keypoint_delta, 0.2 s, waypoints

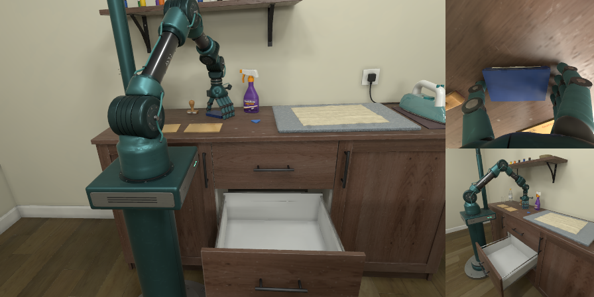R -45 392 1411, 0 100 1, 74 1 -67, 126, tips 0 -73 145, 35 71 146, 12 71 146, -12 71 146, -35 71 146. Camera 1209, -2 39 92, 100 6 0

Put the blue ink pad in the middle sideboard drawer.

R500501499513500489484501515t500511499i500489500m500489500r500489500l500488500
